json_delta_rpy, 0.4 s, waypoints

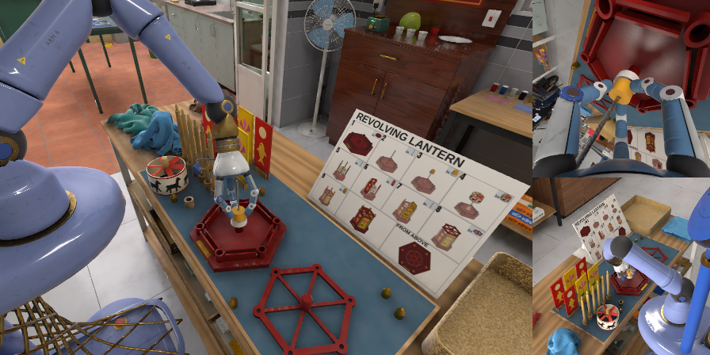R 447 -158 892, -17 -50 -85, 96 13 -26, 31, tips 0 -22 147, 20 11 145, -22 12 148. Base. Camera 187 -594 1396, 49 61 -62, 80 -60 4

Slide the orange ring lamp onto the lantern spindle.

{"arm": {"position": {"x": -1.0, "y": -1.9, "z": -5.2}, "rotation": {"roll": -0.3, "pitch": 0.2, "yaw": 0.0}, "grip": 0.11, "thumb": {"thumb_x": 0.0, "thumb_y": 4.2, "thumb_z": -1.6}, "index": {"index_x": -1.8, "index_y": 0.0, "index_z": 1.0}, "middle": {"middle_x": 6.3, "middle_y": -3.0, "middle_z": -2.5}}, "base": {"forward": 0.0, "left": 0.1, "turn_left": 0.0}}
